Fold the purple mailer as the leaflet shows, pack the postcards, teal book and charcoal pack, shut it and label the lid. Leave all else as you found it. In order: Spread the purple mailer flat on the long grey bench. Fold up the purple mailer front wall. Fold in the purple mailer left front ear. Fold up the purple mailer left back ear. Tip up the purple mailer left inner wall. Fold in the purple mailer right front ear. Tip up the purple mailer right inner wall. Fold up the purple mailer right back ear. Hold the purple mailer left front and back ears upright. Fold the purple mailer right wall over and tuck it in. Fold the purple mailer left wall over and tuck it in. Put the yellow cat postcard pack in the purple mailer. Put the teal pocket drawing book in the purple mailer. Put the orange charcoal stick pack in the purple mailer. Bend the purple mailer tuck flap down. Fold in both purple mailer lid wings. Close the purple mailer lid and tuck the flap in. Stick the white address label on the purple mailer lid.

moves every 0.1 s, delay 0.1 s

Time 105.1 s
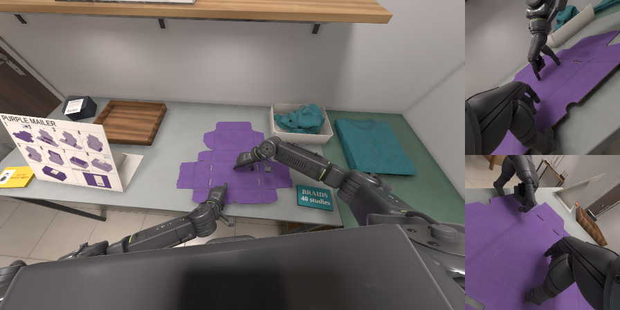C558 R512664336501600501400501505050t511498604i509583605m505537560r492534554l482533548e587603289 L491664303516598515486517402030t512490592i513431592m505464562r492466556l482467550e410618245 E494557

hold
Rt502499500m500500501
Rr500500501 Lt501495496
L501495506
L500489509501501500500
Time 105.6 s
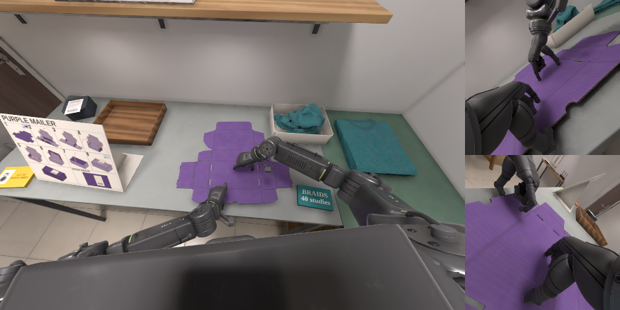C558 R512664336501600501400501505050t511498604i509584605m505537561r492534554l483533549e587603288 L491663303516598515486517403030t512490591i513431592m505464562r492466556l482467550e410618245 E494557

L499483513501502500500e495495513
L499480516t501496497e495494516
L500477520t501497497
L500476527
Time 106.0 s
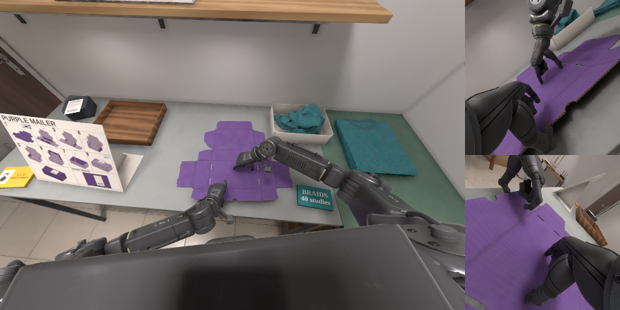C558 R512664336501600501400501505051t510497604i509585604m505537561r492534555l483533549e587603288 L491659305516598515484518403028t513488590i513431592m505464562r492466556l482467550e409617248 E494557

L500477535t500498498
L500482541
L501491545t499499498
L500501546t498500498
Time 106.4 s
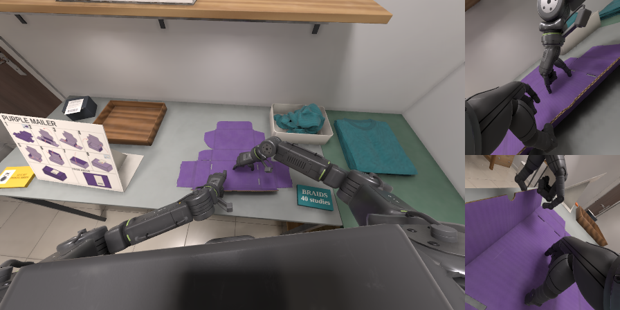C558 R512664336502600501400501505051t509497604i509585604m505537561r492534555l483533549e587603289 L490652313516598515484518403027t514487590i513431592m505464562r492466556l482467550e409615255 E494557

L500509543t498502499e509496523
L499517539e510497520
L499513527t498503499
L499498509t498503499
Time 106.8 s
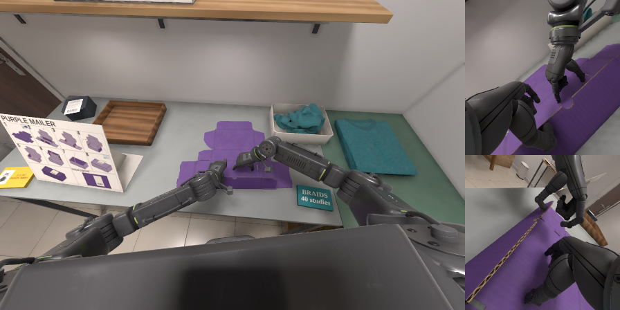C558 R511664335502600501400501504051t510497604i509585604m505537561r492534555l483533549e587603288 L490653326516598515484517403027t514487590i513431592m505464562r492466556l482467550e412614262 E494557

L500483491
L500475477t498502499
L493478468499501499500t498502499
L480485463496502497500
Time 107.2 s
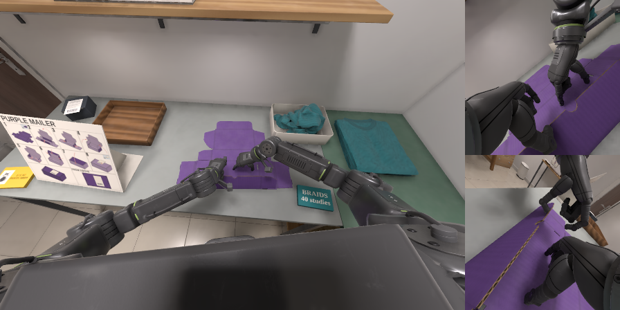C558 R512664335501600501400501504051t510497604i509585604m505537561r492534555l483533549e587603288 L490651326516598515484518403029t512489590i513431592m505464562r492466556l482467550e412614262 E494557

L466493461493503496500t500502499e456480474
L457498462492504495500t502501500e449471472
L451501466490503495500t502500500e447464473
L447503473489502496500e449459475
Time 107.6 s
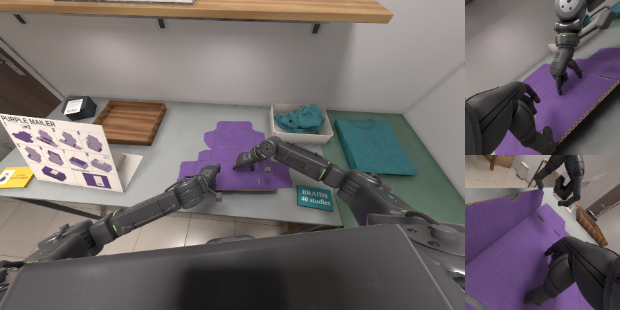C558 R512664335501600501400501504051t510497604i509585604m505537561r492534555l483533549e587603288 L482648315520598510482513403030t512490591i513431592m505464562r492466556l482467550e400609255 E494557

L446509480489501497500e455458478
L448517487491501497500
L455528492493500496500
L462540496495500494500
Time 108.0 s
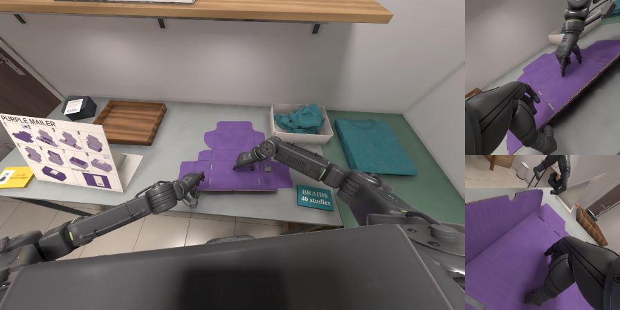C558 R512664335501600501400501504051t510497604i510585605m505537561r492534555l483533549e587603288 L466650307524597499480504402030t513490591i513431592m505464562r492466556l482467550e386597247 E494557

L472539498497500494500
L483528499
hold
hold
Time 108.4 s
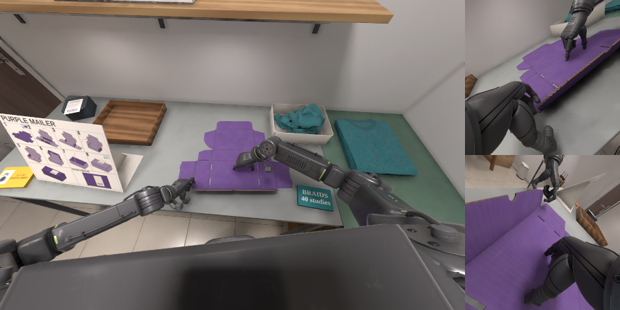C558 R512664335501600501400501504051t510497604i510585605m505537561r492534555l483533549e587603288 L456661306530595494480500402030t513490591i513431592m505464562r492466556l482467550e382593243 E494557

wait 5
L501499499
hold
L501499499
hold
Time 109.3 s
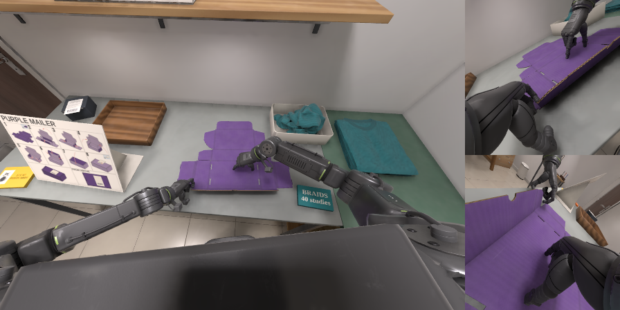C558 R512664335501600501400501504051t510497604i510585605m505537561r492534555l483533549e587603288 L456662306530595494480500402030t513490591i513431592m505464562r492466556l482467550e382593243 E494557

hold
L505506511
L510512522500501500500
L517510530
L521504533
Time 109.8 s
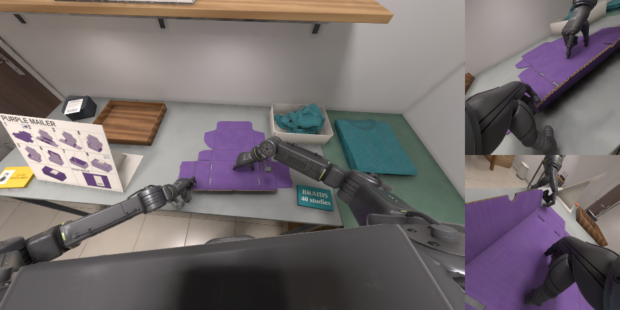C558 R512664335501600501400501504051t510497604i509585605m505537561r492534555l483533549e587603288 L457664310530595494480500402030t513490591i513431592m505464562r492466556l482467550e384595244 E494557

L520494534
L516487536
L518484535
L522485533
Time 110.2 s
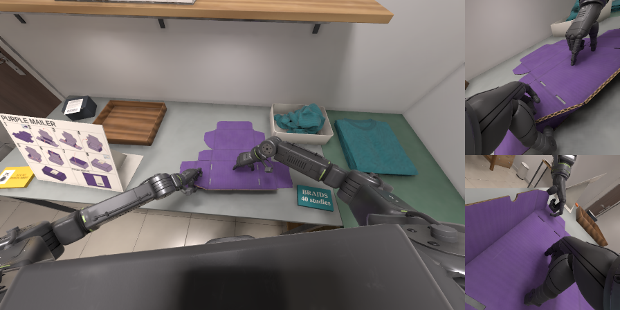C558 R512664335501600501400501504052t510497604i509585605m505537561r492534555l483533549e587603288 L463663320530595494479500402030t512490591i513431592m505464562r492466556l482467550e389599253 E494557

L530487526e520507529
L536489520e523510526
L540493511
L542498502
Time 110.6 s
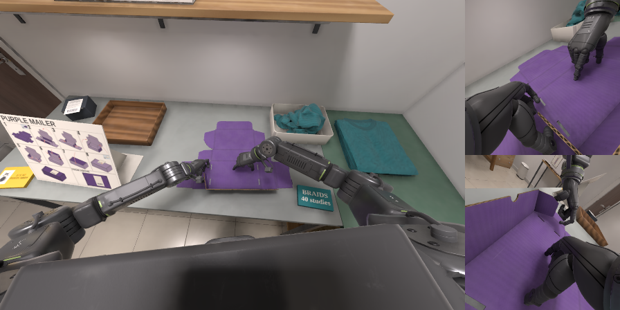C558 R512664335501600501400501504052t510497604i510585605m505537561r492534555l483533549e587603288 L472659328530595494479500402030t512490591i513431592m505464562r492466556l482467550e395601262 E494557

L540504491
L535506486t501500500
L515502495
L492495509
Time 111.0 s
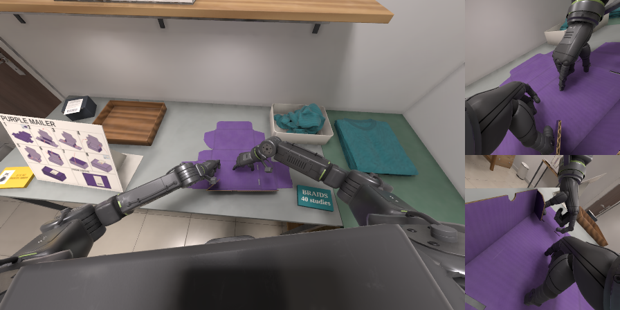C558 R512664335501600501400501504052t510497604i510585605m505537561r492534555l483533549e587603288 L484660327530595494479500402030t512490591i513431592m505464562r492466556l482467550e403607264 E494557

L470492517
L460492518500501500500t501500500
L464496516501507501500
L474499515502515502500t499500500
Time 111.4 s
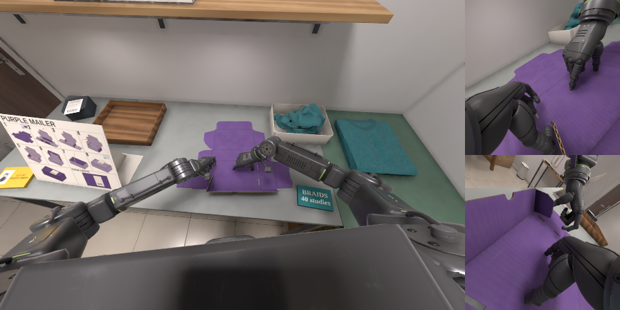C558 R512664335501600501400501504052t510497604i510585604m505537561r492534555l483533549e587603288 L476658331530595494479500402030t513490591i513431592m505464562r492466556l482467550e400604265 E494557

L482502515503520504500
L487503515504523504500
L488504515504523504500e496474525
L488504514505524504500
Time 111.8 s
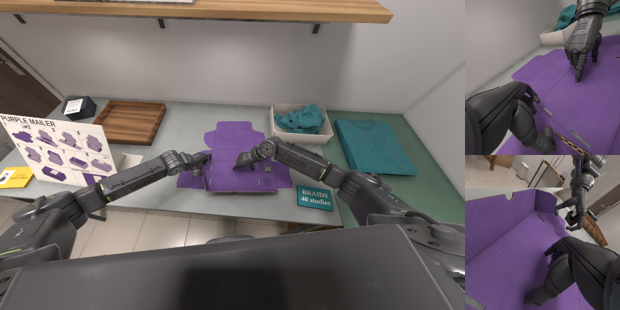C558 R512664335501600501400501504052t510497604i510585605m505537561r492534555l483533549e587603288 L470659335525596491459502409030t512490591i513431592m505464562r492466556l482467550e396597269 E494557

L488505514505524505500
L487505514505524505500
L487505514504523505500
L488504514504523504500
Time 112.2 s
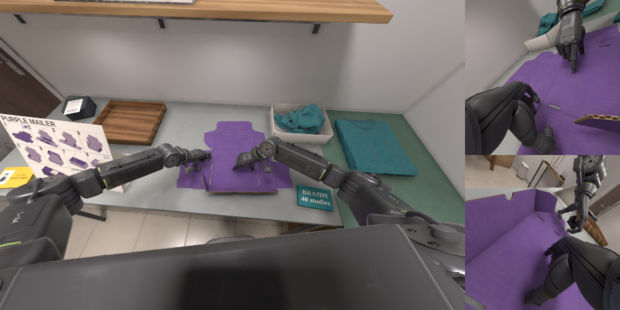C558 R512664335501600501400501504052t510497604i510585605m505537561r492534555l483533549e587603288 L466661340517598490436504423030t512490591i513431592m505464562r492466556l482467550e395589277 E494557

L491503516505524503500
L495502518506524501500
L497501519507524499500
L498501519507524498500
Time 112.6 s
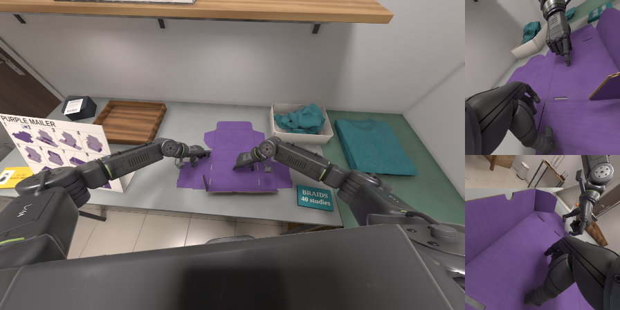C558 R512664335501600501400501504052t510497604i510585605m505537561r492534555l483533549e587603288 L463662345512599491419505442030t512490591i513431592m505464562r492466556l482467550e399588281 E494557

L498501519507524498500
L498501520507524498500
L498502520507524498500
L497502519508524498500
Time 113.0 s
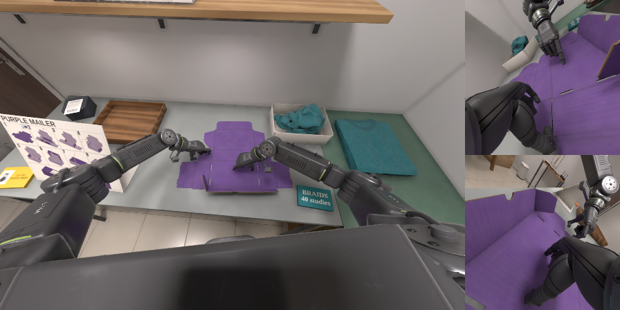C558 R512664335501600501400501504052t510497604i510585605m505537561r492534555l483533549e587603288 L462662351512599495407510465030t512490591i513431592m505464562r492466556l482467550e406592285 E494557

L497502519508524499500
L497502518507523499500
L498501513505517499500
hold
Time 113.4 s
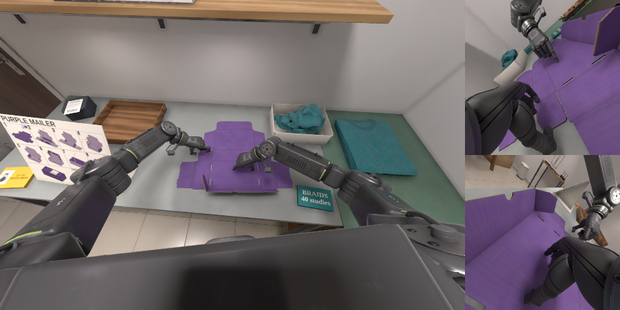C558 R512664335501600501400501504052t510497604i510585605m505537561r492534555l483533549e587603288 L461663357514599500401514491030t512490591i513431592m505464562r492466556l482467550e417593291 E494557

hold
L499500500
hold
hold
L500507500
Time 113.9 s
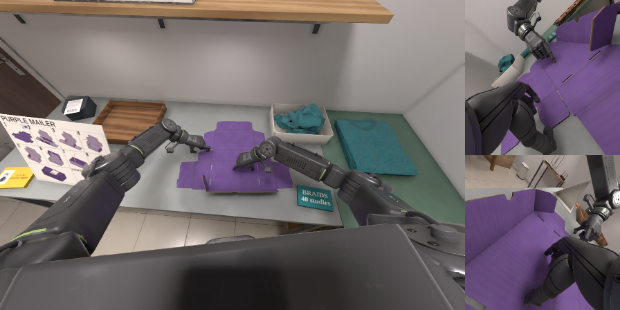C558 R512664335501600501400501504052t510497604i510585605m505537561r492534555l483533549e587603287 L461663359514599501401514496030t512490591i513431592m505464562r492466556l482467550e423592294 E494557

L501513500
L504513499
L507508499
L509503499
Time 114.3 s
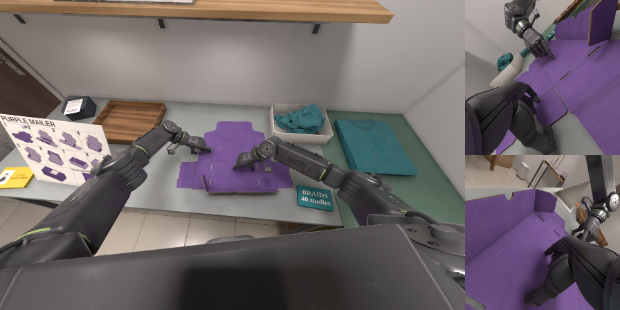C558 R512664335501600501400501504052t510497604i510585605m505537561r492534555l483533549e587603287 L461666359514599500401514496030t512490591i513431592m505464562r492466556l482467550e427593295 E494557

L510501500
L508500500
L506500499t501499500
hold
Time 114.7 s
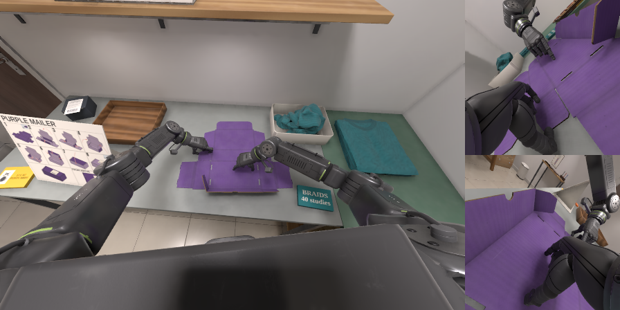C558 R512664335501600501400501504052t510496604i510585605m505537561r492534555l483533549e587603288 L463667359514599501401514496032t513492591i513431592m505464562r492466556l482467550e429593296 E494557

Lt500497500
Lt500496499
hold
Lt500495499
L503497499
L503493499t500495499
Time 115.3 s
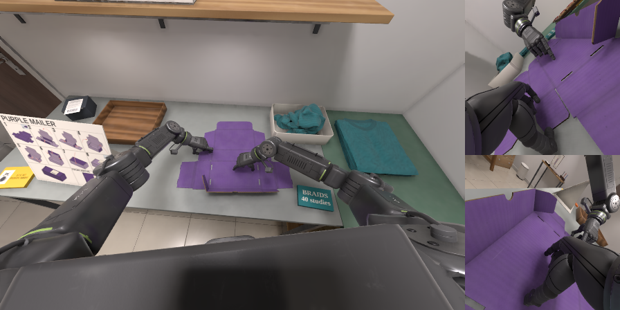C558 R512664335501600501400501504052t510496604i510585605m505537561r492534555l483533549e588603287 L463667359514599501401514496032t513492591i513431592m505464562r492466556l482467550e428593296 E494557

L506483499t500495498
L510473499500500499500t500495498e476492497
L517468498e476489498
L523468498500500498500t500495498e482489500
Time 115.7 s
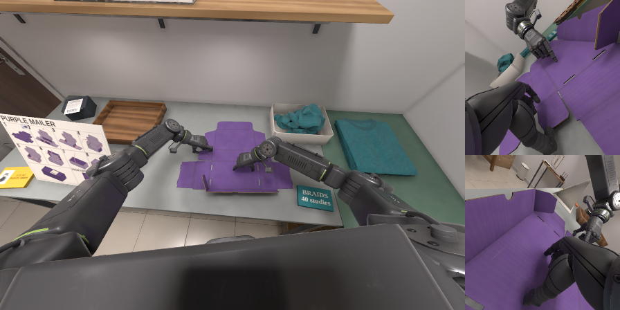C558 R512664335501600501400501504053t511496604i510584605m505537561r492534555l483533549e588603287 L464663359514599501401514496031t513491591i513431592m505464562r492466556l482467550e424592295 E494557

L530472498
L535478498
L539487499500500498500t501496498
L541495499
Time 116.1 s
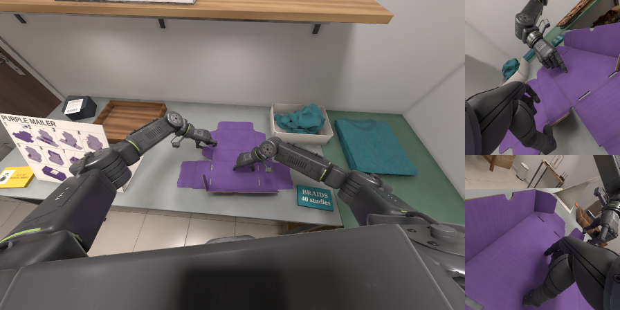C558 R512664335501600501400501504053t512495604i510584605m505537561r492534555l483533549e588603288 L471652359514599501401514496028t512488590i513431592m505464562r492466556l482467550e419588295 E494557

L540505499t501500500
L538511499499500498500t501503501
L534519499499500498500t500505501
L529521499t500507502
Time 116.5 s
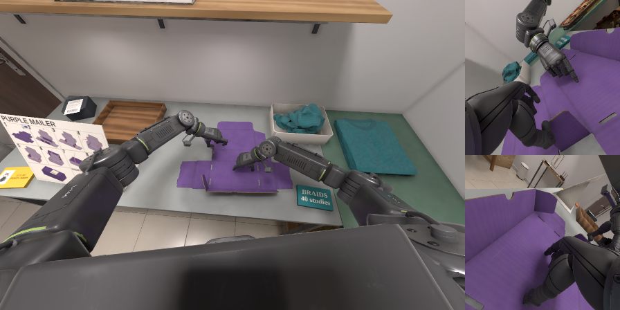C558 R511664335501600501400501504052t512496604i510585605m505537561r492534555l483533549e587603288 L483651359515599501401516496023t513483589i513431592m505464562r492466556l482467550e424589297 E494557

L514507499t500506501
L497489500
L481477500t500503500e474488500
L470474499500500501500
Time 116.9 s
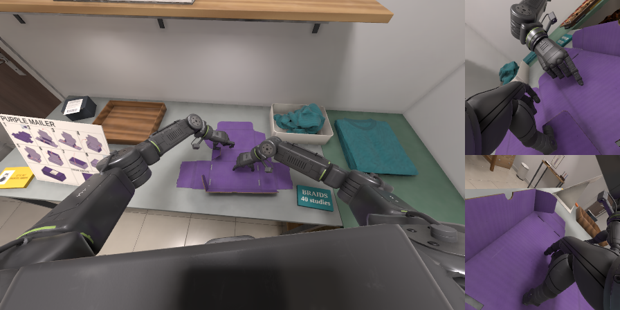C558 R511664335501600501400501504052t513496604i511585605m505537561r492534555l483533549e587603288 L489655359517599501401517496031t513491591i513431592m505464562r492466556l482467550e429591297 E494557

L457480493500500503500
L446487486500500505500t500499500
L440495477500500505500
L439501470499500505500
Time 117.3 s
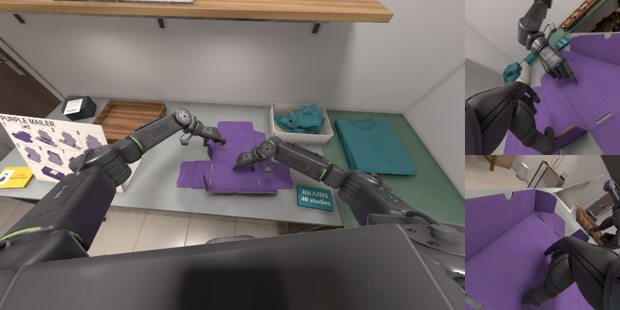C558 R511664335501600501400501504053t512496604i511585605m505537561r492534555l483533549e587603287 L477648357514599501401514496032t513492591i513431592m505464562r492466556l482467550e417587295 E494557

L441507463t500499500e450495467
L444512459499501503500e454495465
L449522457
L453530457499502501500
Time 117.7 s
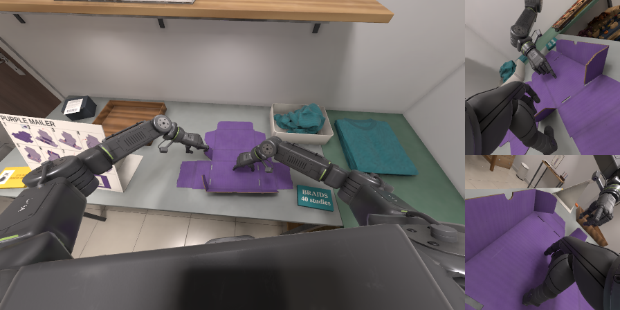C558 R512664335501600501400501504053t512496604i511585605m505537561r492534555l483533549e587603288 L458649347509600501401510496030t513490591i513431592m505464562r492466556l482467550e400585285 E494557

L457537458499503500500
L460539461500504500500
L472529471
L484517483
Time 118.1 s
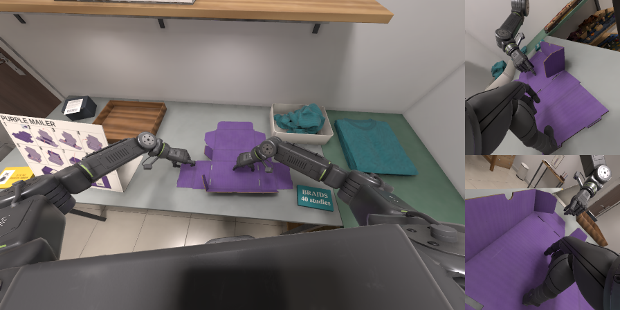C558 R512664335501600501400501504053t512496604i511585605m505537561r492534555l483533549e587603288 L444659334509600501400509498030t513490591i513431592m505464562r492466556l482467550e392587274 E494557

hold
hold
L499501500
hold
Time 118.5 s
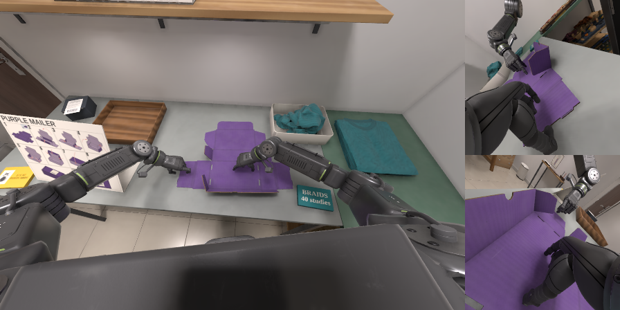C558 R512664335501600501400501504053t512495604i511585605m505537561r492534555l483533549e587603288 L440663330509600501400509500030t513490591i513431592m505464562r492466556l482467550e390589271 E494557

hold
L502507501499500499500
L504512502499501498500
L507512501
L509507501
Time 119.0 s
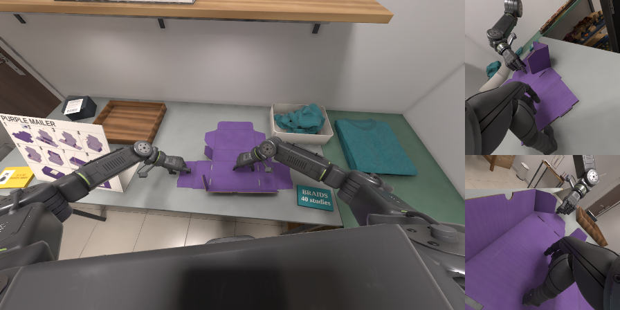C558 R512664335501600501400501504053t512495604i511585605m505537561r492534555l483533549e587603288 L441665330510600500400510500030t513490591i513431592m505464562r492466556l482467550e392590272 E494557

L510503500
L510501500
L508500500
hold
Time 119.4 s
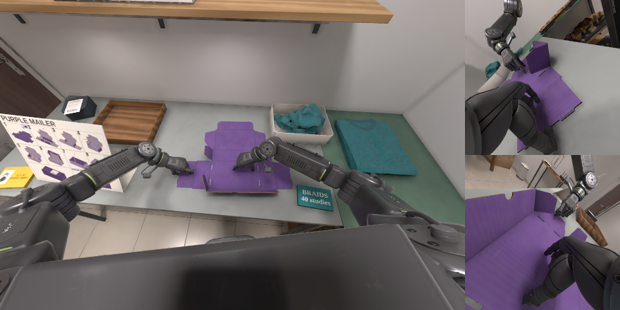C558 R512664335501600501400501504053t512495604i511585605m505537561r492534555l483533549e587603288 L443667330511599500401511501030t513490591i513431592m505464562r492466556l482467550e393591273 E494557

Lt499499500
Lt499498499
hold
Lt499497499
hold
L503497500
L504493500t499496499
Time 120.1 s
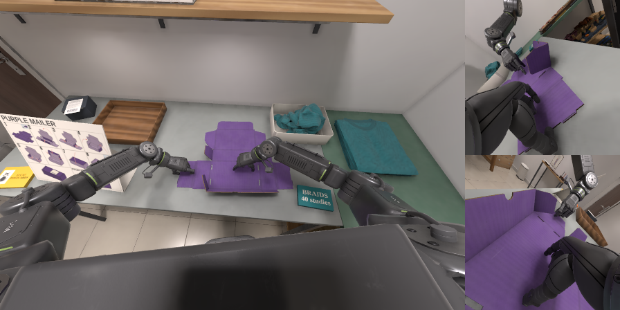C558 R512664335501600501400501504053t512495604i511585605m505537561r492534555l483533549e588603288 L444667330510599500401510500032t513492591i513431592m505464562r492466556l482467550e394591273 E494557

L507484500e494490501
L510475500500500499500
L516469500t499495498
L521468499500500498500
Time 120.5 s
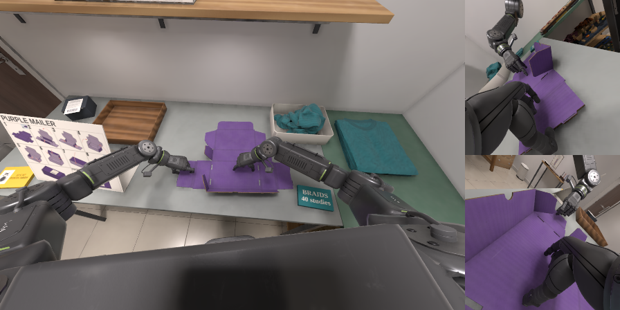C558 R512664335501600501400501504053t512495604i511584605m505537561r492534555l483533549e588603288 L445663330510599500401510500032t513492592i513431592m505464562r492466556l482467550e392589273 E494557

L527471499t499494497
L532476499500501498500t498493497
L536482499t498493497
L536487499500501498500
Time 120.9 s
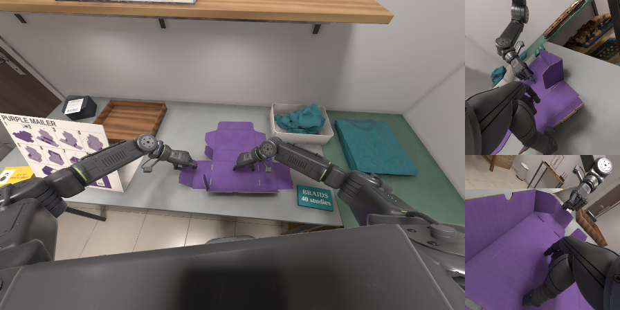C558 R512664335500600501400500504053t512495604i510584605m505537561r492534555l483533549e588603288 L451653331511599501401511500030t513490591i513431592m505464562r492466556l482467550e390585274 E494557

L528485500
R502507498i502497501m500500501 L519479501500500500500t500503501i500498501e500491507
R504498495500501498500t501500501i502498501l500500501 L522473501500499502500t501511508i499492508e501486512
R507486493500503499500t500498500i502500500r500499501 L533472503500498505500t501515513i499488513
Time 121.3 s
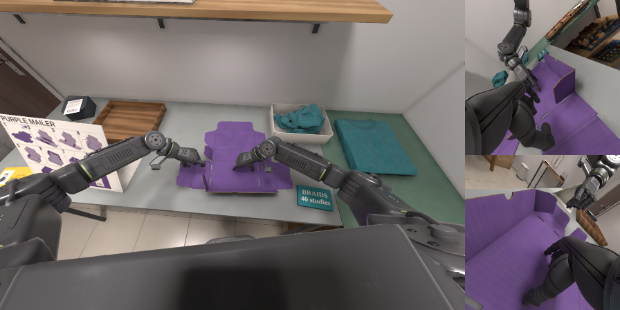C558 R511664335501600501400501504053t512496604i511585605m505537561r492534555l483533549e587603288 L460648330512599500401512501025t512485589i513431592m505464562r492466556l482467550e391585276 E494557

R509474492500504500500t501496499i502501500 L547479508500497507500t501514513i500489511
R512465492500506502500t500502500i501497500 L556488512500495507500t500509508
R522468489498512502500t500506497i500491494 L559497514500494507500
R534475486496518502500t500511492i500486488 L557505515500494506500t500502501
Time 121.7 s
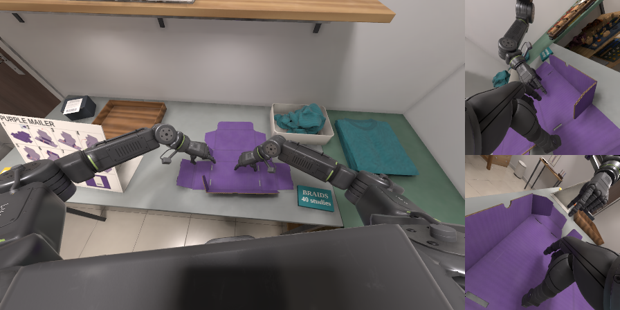C558 R514658332501600501400501508054t513494604i513585605m505537562r492533555l482533550e592601285 L472641332506600500400506498049t513502604i513417605m505464562r492466556l482467550e396581282 E494557

R543480484494522502500t500513487i500488487 L544521511500495505500t500501500
R547482482494524503500t500512493i500495498 L531539506e535518514
R548483481494525503500t500514497i501489499m500500498r500500498l500500498 L519553501e530524505
R548484481494526503500t500500498i500499498m500500501r499500500l500499500 L513558499
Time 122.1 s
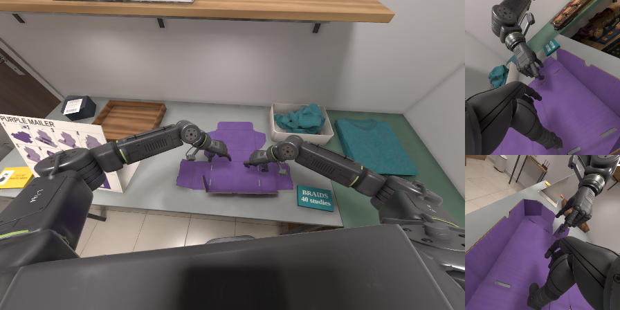C558 R525651328498600496404500529032t513509594i513569594m505537562r492533556l482533550e604595277 L486646336500600500400500492051t513504605i513417605m505464562r492466556l482467550e408584291 E494557

R545485482493526503500t500500499i500498498m500499500 L508547498
R541488482494525503500t501507497i502492494m500500499r500501499l500500499 L504534498
R533494481494525504500t500498498i500503499m500500501r500501500l500500501 L501522499
R525500481495525504500m500500501 L499516499
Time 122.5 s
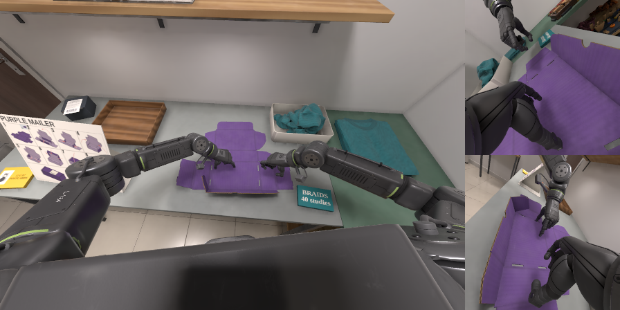C558 R540646323493599491416499555024t513514593i513564592m505536561r491533555l482532549e616584267 L490661336500600499400500492051t513504605i513417605m505464562r492466556l482467550e415591291 E494557

R518504480496526505500t499493499i499508501r500500501l500500501 L499510499
R515506480496526505500
R515506481496526505500
R514508481496525505500
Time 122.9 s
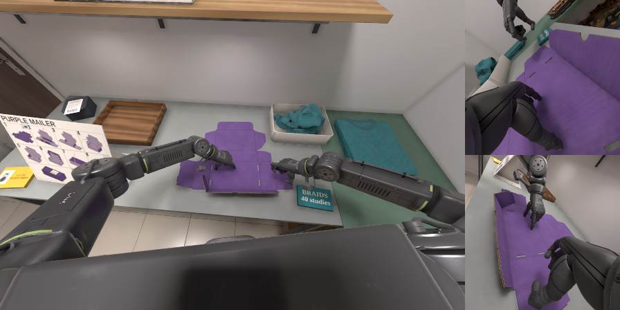C558 R547647317485598489435499576029t513510591i513568592m505536562r492534555l482533550e622576260 L490664337500600500400500492051t512504604i513417605m505464562r492466556l482467550e417593291 E494557

R509516480496525505500
R502527478497526505500e497517476 Lt500499500i499500500
R493539477497526506500
R488546478498525505500
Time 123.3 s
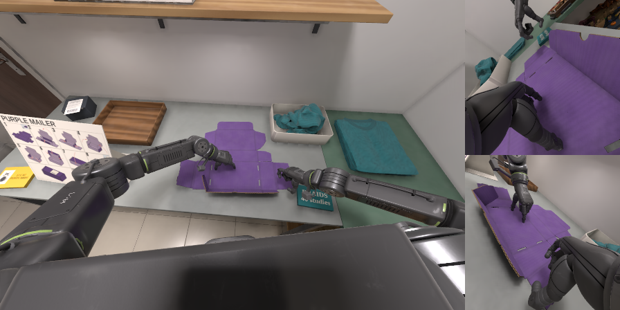C558 R550651311477597490458499591030t512510591i513568592m505536562r492534555l482533550e623575254 L490664338500600500400500492052t513505604i513417605m505464562r492466556l482467550e417593291 E494557

R490537483499519504500 Lt500498500
R494522490
hold
Lt500498501
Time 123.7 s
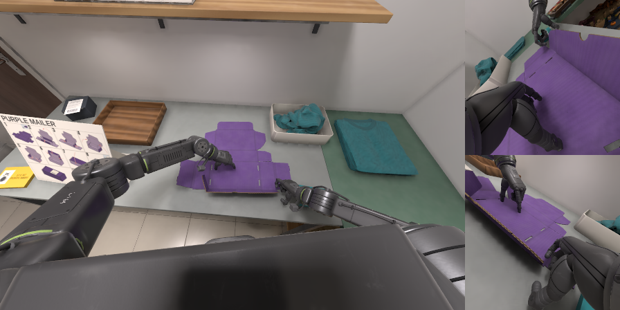C558 R547663306470595494479499598030t512510591i513568592m505536562r492534555l482533550e618588244 L490664338500600500400500492052t513505604i513417605m505464562r492466556l482467550e417593292 E494557

hold
hold
hold
hold
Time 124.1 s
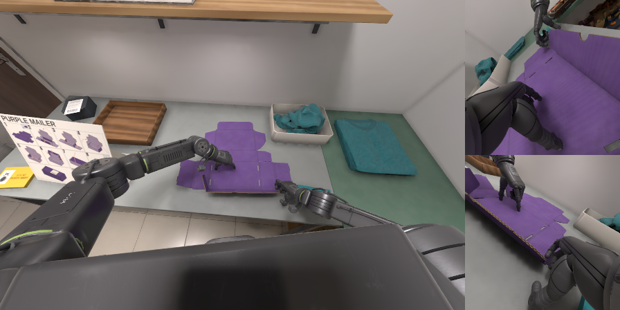C558 R547664305470595495480499598030t512510591i513568592m505536562r492534555l482533550e617589243 L490664338500600500400500492051t513505605i513417605m505464562r492466556l482467550e417593292 E494557

R499500501 Lt500497500
R498500502
hold
Lt500497501
Li499501500
hold
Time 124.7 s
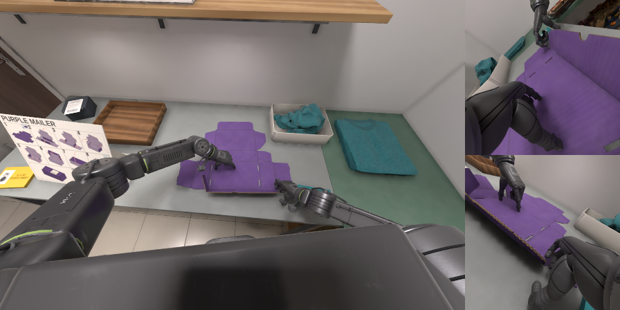C558 R547664306470595495480499598030t512510591i513568592m505536562r492534555l482533550e617590243 L490664338500600500400500492051t513505604i513417605m505464562r492466556l482467550e417593292 E494557

hold
R493503510
R487506521500501500500
R482503529
R480498533 Lt500496500
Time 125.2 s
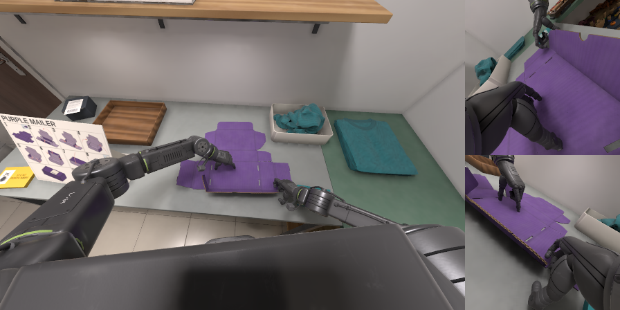C558 R545664308470595495481499598030t512510591i513568592m505536562r492534555l482533550e616592244 L490664338500600500400500492051t512504605i513417605m505464562r492466556l482467550e417593292 E494557

R482490534
R485485534
R481484533 Lt501496501
R476485531
